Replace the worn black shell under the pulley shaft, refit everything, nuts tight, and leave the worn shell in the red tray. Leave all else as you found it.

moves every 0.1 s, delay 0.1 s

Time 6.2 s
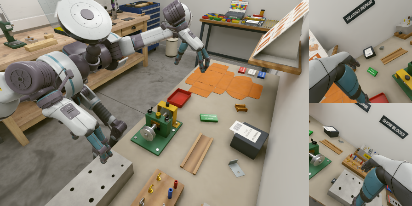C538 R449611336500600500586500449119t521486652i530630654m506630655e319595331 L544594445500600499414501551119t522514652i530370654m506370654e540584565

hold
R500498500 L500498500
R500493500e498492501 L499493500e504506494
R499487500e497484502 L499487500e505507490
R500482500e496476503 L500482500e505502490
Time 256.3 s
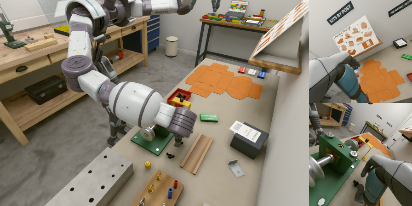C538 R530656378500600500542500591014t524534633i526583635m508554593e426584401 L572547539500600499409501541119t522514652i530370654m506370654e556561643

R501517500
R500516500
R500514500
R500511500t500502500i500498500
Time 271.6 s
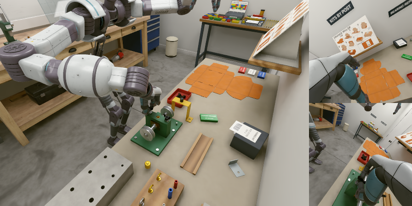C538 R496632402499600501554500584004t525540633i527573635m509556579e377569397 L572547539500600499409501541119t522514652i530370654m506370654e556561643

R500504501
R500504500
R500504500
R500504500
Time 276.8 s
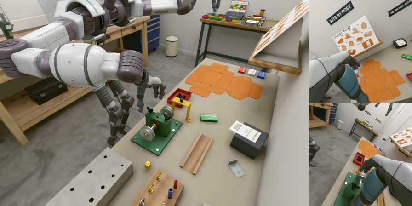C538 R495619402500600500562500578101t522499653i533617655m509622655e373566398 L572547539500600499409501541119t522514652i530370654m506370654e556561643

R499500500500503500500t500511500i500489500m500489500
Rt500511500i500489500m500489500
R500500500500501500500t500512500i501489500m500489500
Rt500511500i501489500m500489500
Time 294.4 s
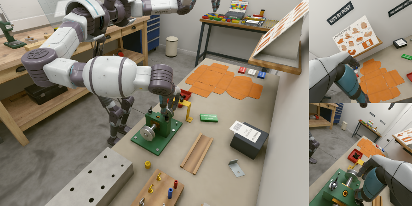C538 R518630402500600500554501584043t523525654i533588655m509588654e398574396 L572547539500600499409501541119t522514652i530370654m506370654e556561643

R512500483t497503499
R504501479
R495501479t496499500
R486501482t496496500
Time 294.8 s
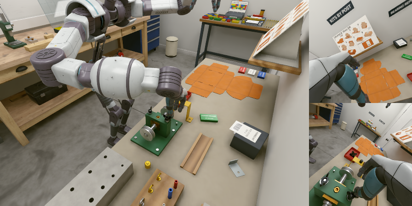C538 R524630398500600500554500584036t523532653i533588655m509588654e405574396 L573547540500600499409501541119t522514652i530370654m506370654e556561643

R480501490t497495501
R478501499t499494501
R482500510t502495501
R487500517t504497500
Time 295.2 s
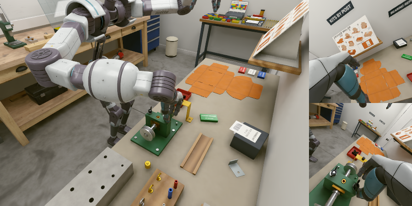C538 R517630392500600500554500584039t517529653i533588655m509588654e399574396 L573547539500600499409501541119t522514652i530370654m506370654e556561643

R496500520t505499500
R506500520t506502500
R515500516t505504500
R520500509t503505500e517500500
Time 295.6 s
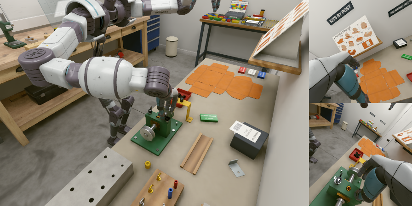C538 R514630398500600499554501584045t519523653i533588655m509588654e395574396 L572547539500600499409501541119t522514652i530370654m506370654e556561643

R521500498t501506499
R518500490t498506499
R511501483t496505499
R504500479t495503500
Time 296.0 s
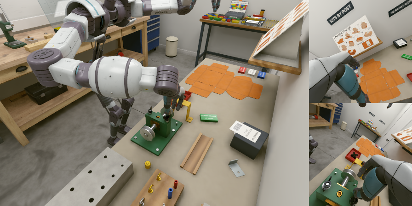C538 R522630400500600500554500584040t526528653i533588655m509588654e403574396 L572547540500600499409501541119t522514652i530370654m506370654e556561643

R495501479t494500500
R486501482t495497501
R479502490t496494501
R477501500t499493501
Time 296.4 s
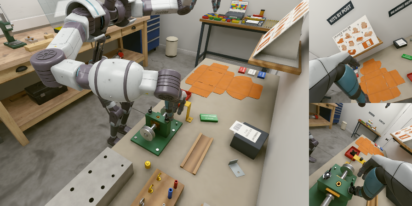C538 R522630394500600500554500584034t522534652i533588655m509588654e403575396 L573547540500600499409501541119t522514652i530370654m506370654e556561643

R481501510t502494501
R487500517e483495500
R497500520t505499500e492495500
R506499520t506502500
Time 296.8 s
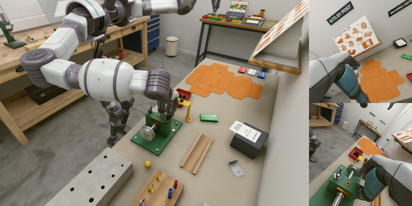C538 R514631395500600499554501584043t517524654i533588655m509588654e395574396 L572547539500600499409501541119t522514652i530370654m506370654e556561643

R515501516
R520500508t504506499
R521500498t501507499
R519500489t498506499
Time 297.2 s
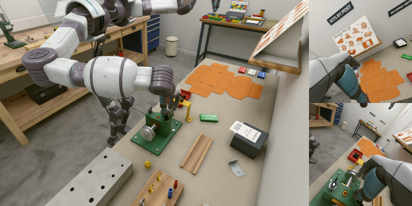C538 R518631402500600500554501584044t525524654i533588655m509588654e399574396 L572547539500600499409501541119t522514652i530370654m506370654e556561643

R512500482t496505499
R503501479
R493502479t495499500
R485502483t495496501
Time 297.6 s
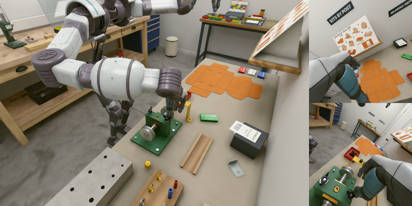C538 R524630397500600500554500584036t525532652i533588655m509588654e405575396 L572547540500600499409501541119t522514652i530370654m506370654e556561643

R480501491t496494501
R478501500t499494501
R481500510t502495501e479494499
R487500516t504497501
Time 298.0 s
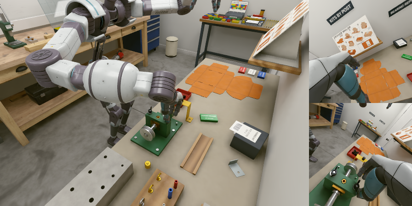C538 R518631392500600500554500584038t517530653i533588655m509588654e399575396 L573547539500600499409501541119t522514652i530370654m506370654e556561643

R494499517t506499501
R497500513t506502500
R493500504t505503500
R490500494t503505499
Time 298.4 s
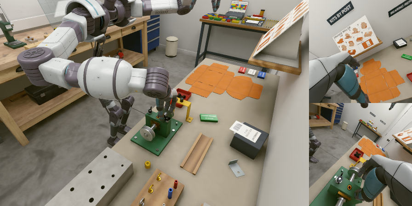C538 R513631398500600499554501584045t521523654i533588655m509588654e394573396 L572547539500600499409501541119t522514652i530370654m506370654e556561643

R499499480t501503499
R510499472t499502500
R511500480t498500500
hold
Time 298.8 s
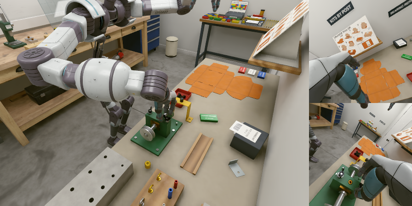C538 R512631393500600500554500584040t523528653i533588655m509588654e395574396 L572547539500600499409501541119t522514652i530370654m506370654e556561643

R501500499
hold
Rt500502500i500498500m500499500
R498499501500502500500t500505500i500495500m500495500
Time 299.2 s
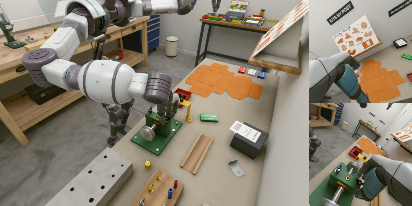C538 R514631390500600500554500584040t522528653i533588655m509588654e397574396 L573547539500600499409501541119t522514652i530370654m506370654e556561643

R497499502500503500500i500495500
R497499502500503499500t500505500i500495500m500495500
Rt500504500i500495500m500495500
R500500500500500500500t500504500i500495500m500495500
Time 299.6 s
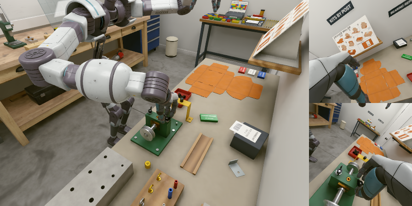C538 R513630390500600500557500582030t522532653i533583655m509584654e395573396 L573547539500600499409501541119t522514652i530370654m506370654e556561643

Rt499504500i500494500m500495500
Rt499504500i500494500m500495500
Rt500504500i500494500m500495500
Rt500504500i500494500m500495500
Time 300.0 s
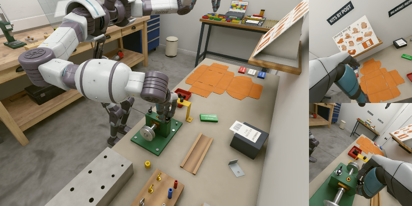C538 R513630390500600500557500582019t521537653i534576655m509578654e395573396 L573547539500600499409501541119t522514652i530370654m506370654e556561643

Rt500505500i500494500m500495500
Rt500505500i500494500m500500499
Rt500505500i500494500m500501500
R499500500500501500500t501508498i499496498m499494498
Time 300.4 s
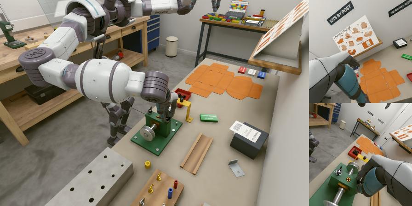C538 R513630390500600500557500582010t521541654i534570655m509574655e395573396 L572547539500600499409501541119t522514652i530370654m506370654e556561643

R499500500500508500500t502520492i498490495m499487495
R500501500500517500500t503526489i497487493m499484493
R500500500500527500500t503529488i497487494m499484493e474492501
R500500501500533499500t504531487i497486494m499483492
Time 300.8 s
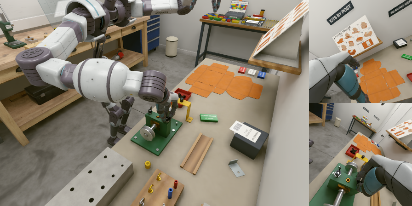C538 R513630390500600500567501575005t522544653i534567654m509573654e391573396 L573547539500600499409501541119t522514652i530370654m506370654e556561643

R500500501500536499500t505534484i497486494m498481490
R500501500500537499500t503532485i497489495m498479489
R501502500500536499500t502530486
R501502500500534499500i497488495
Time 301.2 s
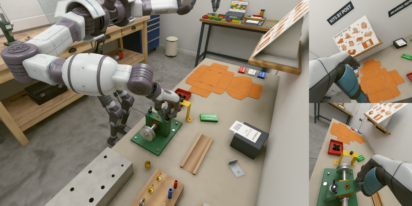C538 R513630391499600500594501533001t523548651i533564653m509574655e379569397 L572547540500600499409501541119t522514652i530370654m506370654e556561643

R501502500500533499500
R501502500500533500500
R500502500500535500500
R501502499500536500500e504498499
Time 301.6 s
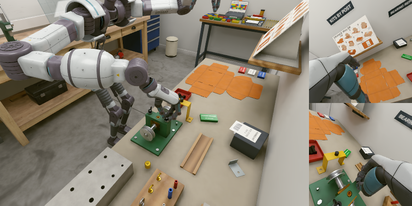C538 R514630391499600500599501484001t523548651i533564653m511574655e374568397 L572547539500600499409501541119t522514652i530370654m506370654e556561643

R501502499499537500500
R500502499499537500500
R500502499499537500500
R501502499500537500500t502529487i498489495m496477488
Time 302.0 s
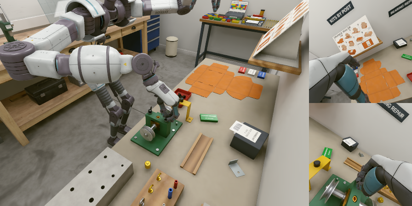C538 R514630391500600500577500437001t523548651i533564653m511575655e378569397 L572547540500600499409501541119t522514652i530370654m506370654e556561643

R500502498500532501500
R500502498499523501500t502527488i498491495e523502498
R498502498499513502500t502513495i498496498m501488495
R497502498499506501500t502500500i499501500m503499500
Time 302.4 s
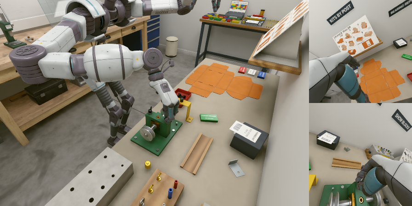C538 R516630391501600501543500410000t520548651i534562652m505575655e388571396 L573547540500600499409501541119t522514652i530370654m506370654e556561643

Rt502499500m503501500
R497502499500501501500i500502501m501501500
R498502499t500500499i500501500m501501499
Rt500499500i500502500m501501499
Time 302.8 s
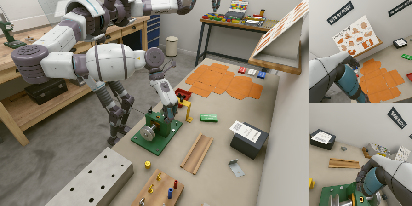C538 R515630391501600500539500408005t522545652i533564653m509577656e390571396 L572547539500600499409501541119t522514652i530370654m506370654e556561643

Rt500495500i501507500m501504499
Rt499489501i501515501m501508499
Rt499483502i501519501m500509500
Rt499485502i500523501m500510500
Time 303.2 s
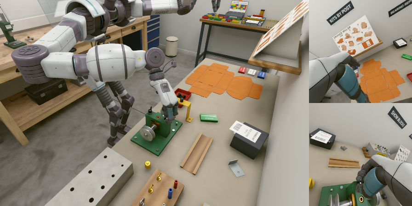C538 R515630391500600500538500408015t522541652i534571653m510581655e390571396 L573547539500600499409501541119t522514652i530370654m506370654e556561643

Rt500492501i500512501m499505500
Ri500504501m499501500
hold
Ri500498500m500499500
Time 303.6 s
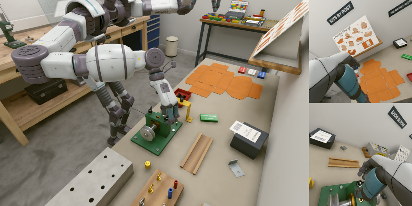C538 R515630391500600500538500408042t521527653i534591654m509590655e390571396 L572547539500600499409501541119t522514652i530370654m506370654e556561643

hold
hold
hold
R500500500500496500500
R500500500500492500500
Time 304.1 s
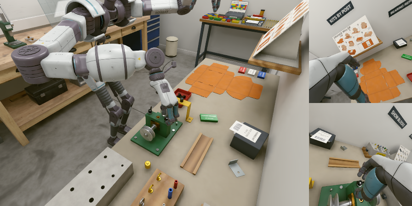C538 R515630391500600500539500408041t521527653i534588655m509588655e390571396 L572547539500600499409501541119t522514652i530370654m506370654e556561643

R500501500500487500500
R500501500500483500500
R500501500500481500500
R500500499500481499500
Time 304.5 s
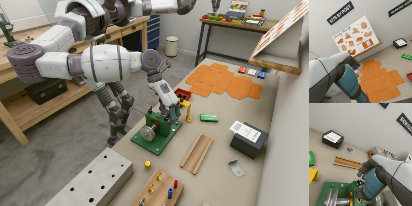C538 R515631391499600500557500418041t521527653i534588655m509588655e385570396 L572547539500600499409501541119t522514652i530370654m506370654e556561643

R500500500500483499500
R499500500500486499500
R500500500501490500500
R500500499501494500500t500502500i500498500m500498500
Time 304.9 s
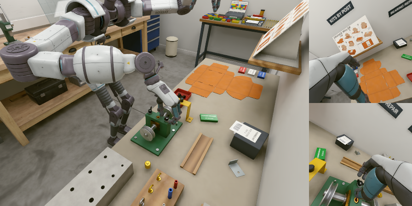C538 R515631391500600499573500432041t521527653i534588655m509588655e380569397 L572547539500600499409501541119t522514652i530370654m506370654e556561643

Rt500505500i500495500m500495500
R500500500500499499500i500495500m500495500
R500500500t500505500i500495500m500495500
Rt500504500i500495500m500495500
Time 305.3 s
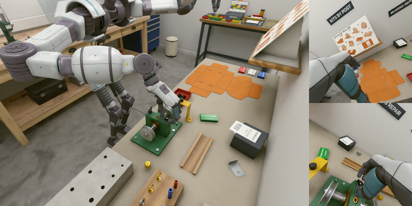C538 R515631391500600500577500436033t521531653i534584655m509584655e379569397 L573547539500600499409501541119t522514652i530370654m506370654e556561643

Rt500504500i500495500m500495500
Rt500504500i500495500m500495500
Rt500504500i500495500m500494500
Rt500504500i500495500m500495500
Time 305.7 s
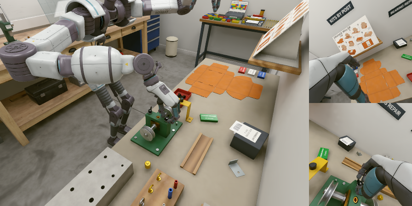C538 R515631391500600500577500436021t521536653i534578655m509578655e378569397 L572547539500600499409501541119t522514652i530370654m506370654e556561643

Rt500505500i500495500m500494500
Rt500505500i500494500m500494500
Rt500505500i500494500m500499500
Rt499500500i500494500m500500499
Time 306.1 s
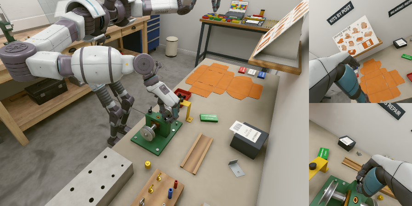C538 R515631391500600500577500436011t522540654i534572655m509573656e378569397 L572547539500600499409501541119t522514652i530370654m506370654e556561643

Ri500494500
Rt500509498i499497499m500493498
Rt502524492i497491495m499487495
Rt504537485i496485492m498482492
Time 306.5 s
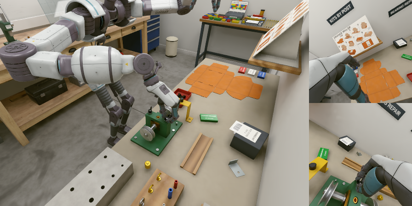C538 R515631391500600500577500436010t521540654i534568656m509573655e378569397 L572547539500600499409501541119t522514652i530370654m506370654e556561643

Rt505539483i496483492m498481491
Rm499480490
hold
Rt503536483
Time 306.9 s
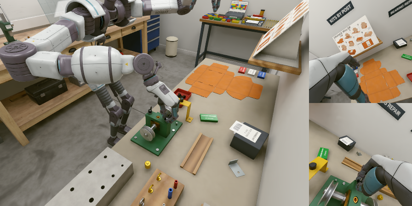C538 R515631391500600499577499436006t523543653i532567654m511572655e378569397 L572547539500600499409501541119t522514652i530370654m506370654e556561643

Rt502537483m495479489
hold
hold
hold
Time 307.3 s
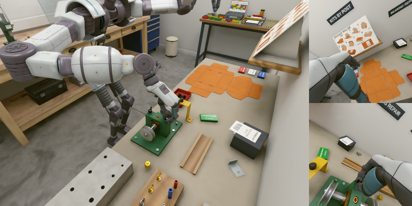C538 R515631391501600499577499436006t523543653i532567654m509572655e378569397 L572547539500600499409501541119t522514652i530370654m506370654e556561643

R500500500501508501500
R500500500501518501500
R501500499500528501500e522503497
R501500499500536500500
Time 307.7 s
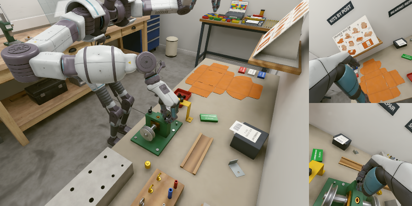C538 R515631391500600500569500427005t521544653i532566654m508573656e381570396 L572547539500600499409501541119t522514652i530370654m506370654e556561643

R501500498500540500500i498487494m499478488
R500501498501539501500
R500501498501530502500t510536484i499491496m497475487e533503499
R499501498500519502500t506528489i499496498m495480490
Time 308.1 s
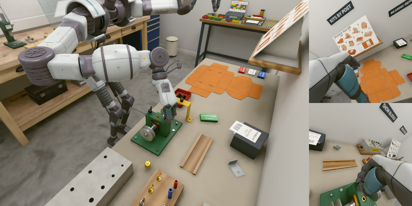C538 R515631391501600500516500401003t517544652i531560651m513575656e394573396 L573547540500600499409501541119t522514652i530370654m506370654e556561643

R499500499500509501500t503510497i500501500m495492497
R499501499500503501500t501500500i500503501m498500500
Rt502499500i500503501m499499499
Rt502499500i500503501m499499499
